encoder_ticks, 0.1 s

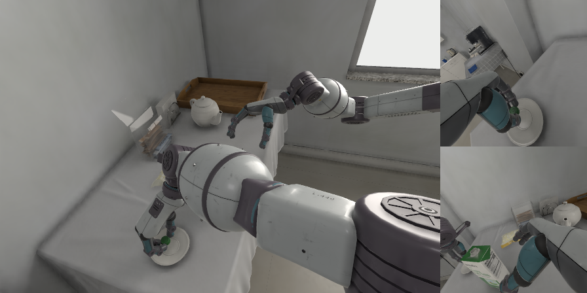R joints 80 33 -36 118 -143 70 -92, 797 -11 932, 22 75 -62, 96 -27 0, 101, tips 22 -3 153, 30 118 155, 5 118 155. L joints 141 31 -125 71 75 -80 111, 948 344 815, 0 1 -100, -36 -93 0, 17, tips 22 -36 153, 31 -74 154, 6 -73 154. Torso joints 282. Camera 642 578 1424, 30 -70 -65, -94 -33 -9
2959,2422,1640,3385,424,2839,1000,101,22,-3,153,30,118,155,5,118,155,3650,2404,630,2855,2900,1133,3306,17,22,-36,153,31,-74,154,6,-73,154,282

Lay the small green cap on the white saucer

2959,2421,1640,3385,423,2839,1000,101,22,-3,153,30,118,155,6,119,155,3647,2404,630,2854,2898,1134,3308,2,23,-53,149,30,-64,151,6,-66,152,282
